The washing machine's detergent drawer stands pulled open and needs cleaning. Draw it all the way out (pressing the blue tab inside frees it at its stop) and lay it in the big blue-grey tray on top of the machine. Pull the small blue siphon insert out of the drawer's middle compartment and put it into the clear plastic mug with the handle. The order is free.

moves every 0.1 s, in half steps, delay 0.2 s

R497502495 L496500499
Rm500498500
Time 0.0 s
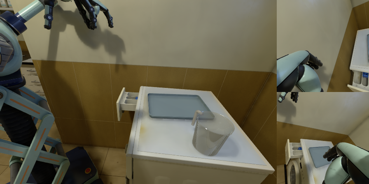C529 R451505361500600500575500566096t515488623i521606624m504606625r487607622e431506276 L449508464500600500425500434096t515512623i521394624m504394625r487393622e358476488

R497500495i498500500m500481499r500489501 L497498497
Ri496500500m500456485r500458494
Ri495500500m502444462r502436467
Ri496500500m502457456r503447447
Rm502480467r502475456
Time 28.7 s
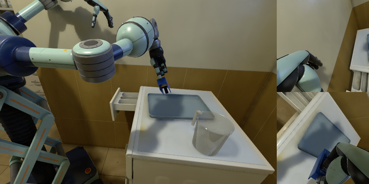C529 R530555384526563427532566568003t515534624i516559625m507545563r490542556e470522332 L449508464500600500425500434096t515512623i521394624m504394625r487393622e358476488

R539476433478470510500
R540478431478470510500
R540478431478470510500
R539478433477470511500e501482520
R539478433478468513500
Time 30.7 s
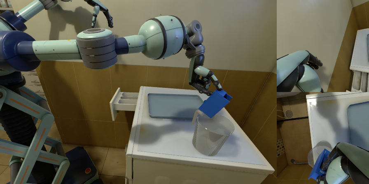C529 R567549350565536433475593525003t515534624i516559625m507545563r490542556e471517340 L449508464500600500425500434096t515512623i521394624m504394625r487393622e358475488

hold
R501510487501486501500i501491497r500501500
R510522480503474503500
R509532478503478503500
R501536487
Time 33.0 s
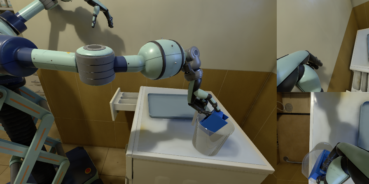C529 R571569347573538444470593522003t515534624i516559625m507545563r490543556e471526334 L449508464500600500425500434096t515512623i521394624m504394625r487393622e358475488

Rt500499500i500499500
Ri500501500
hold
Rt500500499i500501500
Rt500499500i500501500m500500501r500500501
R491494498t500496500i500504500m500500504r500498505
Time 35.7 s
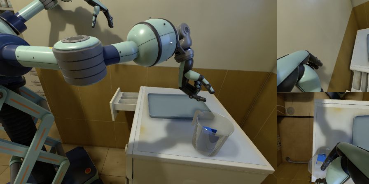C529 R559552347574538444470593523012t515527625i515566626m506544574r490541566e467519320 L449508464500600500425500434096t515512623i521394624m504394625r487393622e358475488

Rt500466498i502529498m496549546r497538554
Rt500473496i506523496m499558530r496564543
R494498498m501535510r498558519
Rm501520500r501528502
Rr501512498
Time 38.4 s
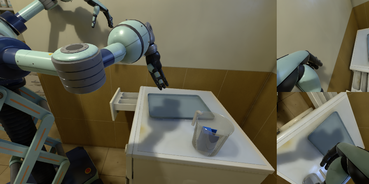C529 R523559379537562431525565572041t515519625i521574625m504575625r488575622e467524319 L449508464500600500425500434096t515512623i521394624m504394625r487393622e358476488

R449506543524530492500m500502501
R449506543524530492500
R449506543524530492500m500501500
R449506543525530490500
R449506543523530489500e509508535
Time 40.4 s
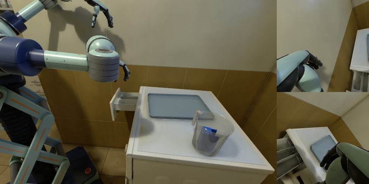C529 R474579430512598482598492520039t515519625i521573625m504574625r488574622e471530356 L449508464500600500425500434096t515512623i521394624m504394625r487393622e358476488

R464546556524528492500e481498588
R466542550524526492500e477504584
R478524531515518495500e482506556
R491510510e492506525
Re496500510
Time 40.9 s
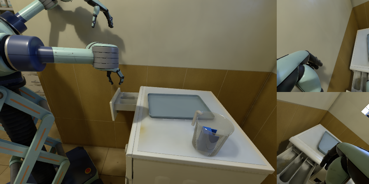C529 R465590445517598498598483493039t515519625i521573625m504574625r488574622e467530374 L449508464500600500425500434096t515512623i521394624m504394625r487393622e358475488

hold
R497496497
hold
hold
R499498499
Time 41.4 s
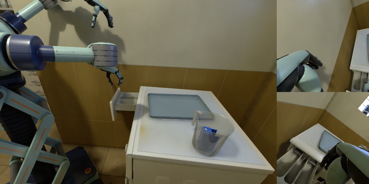C529 R465591446517599499598483491039t515519625i521573625m504574625r488574622e467529375 L449508464500600500425500434096t515512623i521394624m504394625r487393622e358475488

hold
hold
hold
R479534524499502489500e477504559
R459572549497502479500e454508606
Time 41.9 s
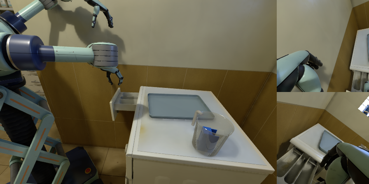C529 R465590446517599499598483491039t515519625i521573625m504574625r488574622e467529375 L449508464500600500425500434096t515512623i521394624m504394625r487393622e358475488

R451588561496502475500e436534620
R455584559497502476500e431558602
R466578545499502480500e436568575
R480570528500502484500e446562551
R498556511e467552522
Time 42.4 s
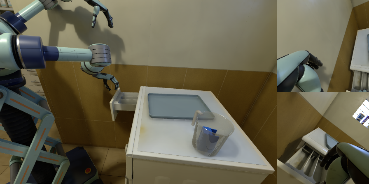C529 R456611460536593496593464490039t515519625i521573625m504574625r488574622e453538399 L449508465500600500425500434096t515512623i521394624m504394625r487393622e358475488

R509542502e485542502
R514536496e491530498
R512532495
R505518497
hold
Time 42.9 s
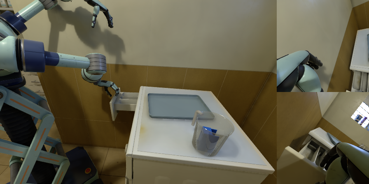C529 R459623461539592496592461489039t515519625i521573625m504574625r488574622e449547401 L449508464500600500425500434096t515512623i521394624m504394625r487393622e358475488

hold
Rt500502500i500498500m500498500r500498500
Rt500506500i500495500m500495500r500495500
hold
Rt500505500i500495500m500495500r500495500
Rt500505500i500495500m500495500r500495500
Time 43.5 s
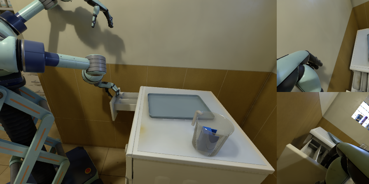C529 R459624461539592496592461490031t515524625i521570625m504570625r488570622e448548401 L449508464500600500425500434096t515512623i521394624m504394625r487393622e358475488

Rt500504500i500495500m500495500r500495500
R497498497t500505500i501500500m500499500r500500499
Rt500505500i500501500r500501499
hold
Rt500505500
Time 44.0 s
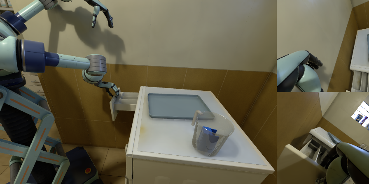C529 R459624461539592496592461490022t515530625i521567626m504567626r488568621e449548401 L449508464500600500425500434096t515512623i521394624m504394625r487393622e358475488

Rt500505500
Rt500505500r500501500
Rt500505500
Rt500504500
hold
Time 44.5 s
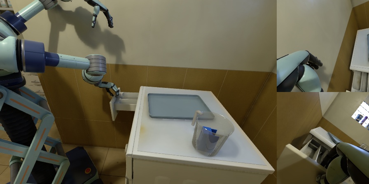C529 R459624461539592496592461490016t515537625i521568626m504568626r488570621e449548401 L449508464500600500425500434096t515512623i521394624m504394625r487393622e358475488

Rt501513495i500490498m500495498r500499500
Rt503526487i500482494m500490496r500497499
Rt505536479i499476491m501487495r500495499
Rt504534480r500495499
Rm501487495
Rt505533481
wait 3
R486494498
R469490499
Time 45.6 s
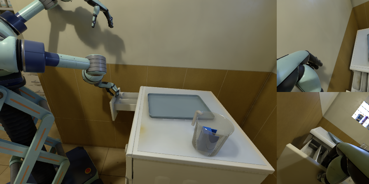C529 R459624461538592496592462490011t515541623i520566625m504567625r487569621e449548401 L449508464500600500425500434096t515512623i521394624m504394625r487393622e358475488

R449490500
R438490501
R432492501
R435484501
R445460496500500500500e486488519
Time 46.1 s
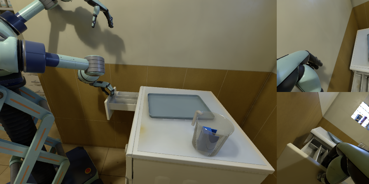C529 R448623462538592496592462490011t516541623i520566625m504566625r487568621e446549403 L449508464500600500425500434096t515512623i521394624m504394625r487393622e358475488

R460432491500500503500e502452518
R478406486500500506500t502533482i500476491m500489496r500497500e516420512
R488392481500500506500e523400504
R497384479500500506500e527388494
R505388473499500504500e525394484 Le514516499
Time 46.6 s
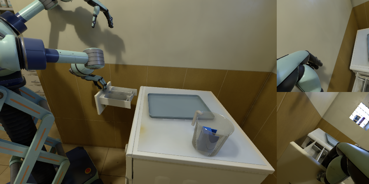C529 R438608460535593497593464490010t517541624i519567625m504565625r487566621e445541407 L449508464500600500425500434096t515512623i521394624m504394625r487393622e358476488

R525396466499500504500t501533482i501476491r501497499e526390467
R548406457500500503500e539408444
R569436446e551450425
R583448443e554464412
R589462442500500500500e547470411
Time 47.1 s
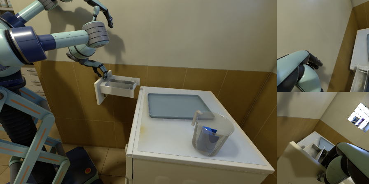C529 R445583451532595497594468490010t517541624i521566625m504565625r488565621e453514400 L449509464500600500425500434096t515512623i521394624m504394625r487393622e358476488

R589468442e539478411
R590466447e533474409
R590466447e525482415
R592468453500500503500e521488417
R593472459500498506500e517496421
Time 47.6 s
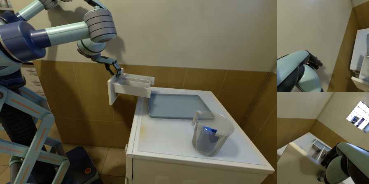C529 R472573436531595497595469491010t517541624i521566625m504565625r488565621e466503370 L449509464500600500425500434096t515512623i521394624m504394625r487393622e358476488

R594476466500498508500e510498434
R595480472501498511500t500533482e507502444
R595480477502498513500e506510454
R594480479502496513500e504510469
R592482480502496513500e503510481
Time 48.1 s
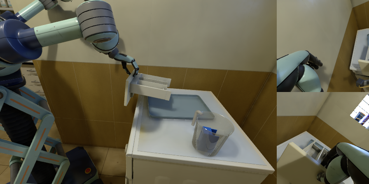C529 R497568428521598498597479492010t517541624i521566625m504565625r488565621e469502349 L449509464500600500425500434096t515512623i521394624m504394625r487393622e358476488

R594482479502496513500e502512494
R592482478502496513500e503512505
R592482478502498513500
R592482480502498513500
R590484481502496513500t499532482
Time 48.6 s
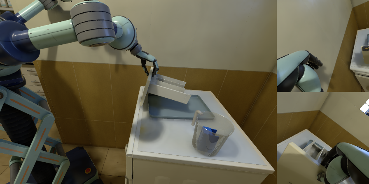C529 R522564424508600499600492495010t517541624i521566625m504565625r488565621e469503342 L449508464500600500425500434096t515512623i521394624m504394625r487393622e358476488

R583492482501496511500
R573504484500498508500
R550518489
R527526494
R508520497
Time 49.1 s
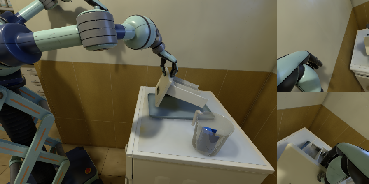C529 R543565420498600500600502497010t516540624i521566625m504565625r488566621e470508348 L449509464500600500425500434096t515512623i521394624m504394625r487393622e358476488

hold
R493496499500500500500
hold
R494496498
R494498495501498499500
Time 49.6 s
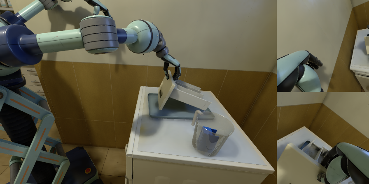C529 R545568420498600500600502497010t516540624i521566625m504565625r488566621e470509349 L449508464500600500425500434096t515512623i521394624m504394625r487393622e358476488

R496500486503494500500
R499500477503490500500e502508510
R499506477503492500500
R496508483503494500500
R495514490501496501500
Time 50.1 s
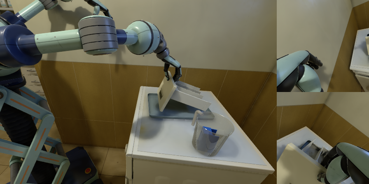C529 R545569417498600501600502502010t516540624i521566625m504565625r488566621e471510346 L449508464500600500425500434096t515512623i521394624m504394625r487393622e358476488

R496514496
R496508499
hold
hold
hold
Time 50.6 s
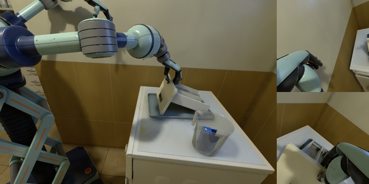C529 R546573416497600502600503504010t516540624i521566625m504565625r488566621e471511344 L449509464500600500425500434096t515512623i521394624m504394625r487393622e358476488

hold
R496496496
R496500496
R496504496
R496506496
R496504496
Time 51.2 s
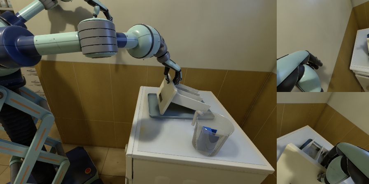C529 R545573416497600502600503504010t516540624i521566625m504565625r488566621e471512344 L449508464500600500425500434096t515512623i521394624m504394625r487393622e358476488

R494504498
R494504498
R494506498
R496504496
R496502496
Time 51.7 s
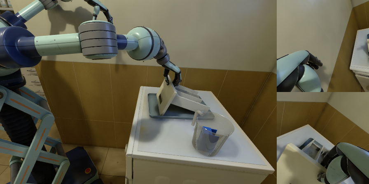C529 R545576416497600502600503504010t516540624i521566625m504565625r488566621e471513344 L449508464500600500425500434096t515512623i521394624m504394625r487393622e358476488

R494496498 L496500499
hold
hold
L497498497
R496496496
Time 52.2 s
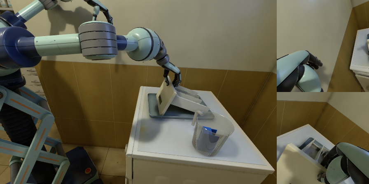C529 R545576416497600502600503504010t516540624i521566625m504565625r488566621e471513344 L449509464500600500425500434096t515512623i521394624m504394625r487393622e358476488

Rt500532483r500495498
R497498497t499520492i499486496m500494498r500497499
Rt500504499i500498500m500499500r500499500
R496498496t500500499i500501500m500501500r500501500
Rt500500499
Ri500501500m500501500r500502500
Rt499500500i500501500m500501500
Rt500497500i500504500m500504500r500504500
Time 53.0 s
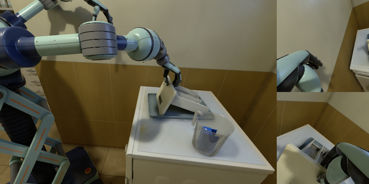C529 R545576416497600502600503505015t516537624i521568626m504567625r488567621e471513344 L449509464500600500425500434096t515512623i521394624m504394625r487393622e358476488

Rt499488501i500507500m500507500r500507500
Rt499485500
Rt499489500i500502500m500503500r500503500
Ri500499500m500499500
Rt500499500i500497500r500498500
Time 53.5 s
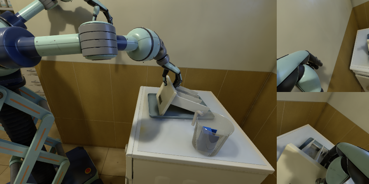C529 R545576416497600502600503504035t515524624i521574626m504574625r488574621e471513344 L449509464500600500425500434096t515512623i521394624m504394625r487393622e358476488

R496488496i500497500m500497500r500497500
R497462497i500497500r500497500
R493438496m500498500
R480426490
R461428481
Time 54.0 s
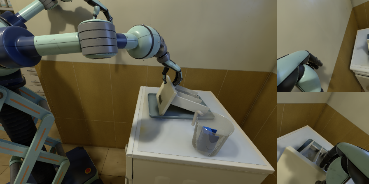C529 R546571416497600502600503504032t515523624i521571626m504571625r488571621e471512344 L449509464500600500425500434096t515512623i521394624m504394625r487393622e358476488

R437434471e493472475
R420440464e489472461
R413440463
R410442463
R411442464
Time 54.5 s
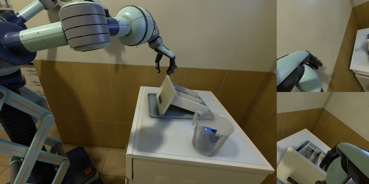C529 R530553409498600502600502504032t515523624i521570626m504570625r488571621e467503328 L449508464500600500425500434096t515512623i521394624m504394625r487393622e358476488

R426452469
R458472481
hold
hold
hold
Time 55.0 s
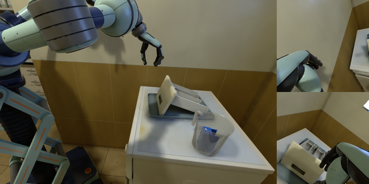C529 R515543403498600502600502504032t515523624i521570626m504570625r488571621e464502319 L449508464500600500425500434096t515512623i521394624m504394625r487393622e358476488

hold
R496498496
R494498495
hold
hold
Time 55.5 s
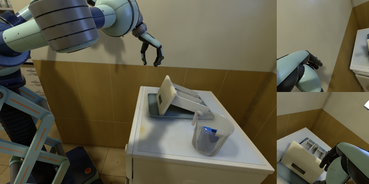C529 R515543403497600502600503504032t515523624i521570626m504570625r488571621e464502319 L449509464500600500425500434096t515512623i521394624m504394625r487393622e358476488

hold
hold
hold
hold
hold
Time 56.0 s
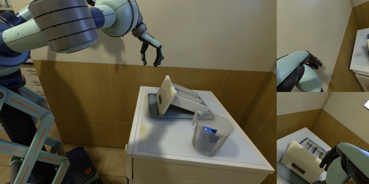C529 R515543403497600502600503504032t515523624i521570626m504570625r488571621e464502319 L449509464500600500425500434096t515512623i521394624m504394625r487393622e358476488

hold
hold
hold
hold
hold
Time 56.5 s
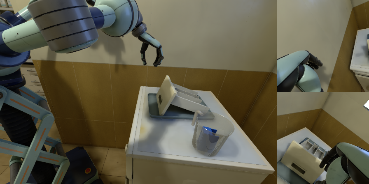C529 R515543403497600502600503504032t515523624i521570626m504570625r488571621e464502319 L449509464500600500425500434096t515512623i521394624m504394625r487393622e358476488

done
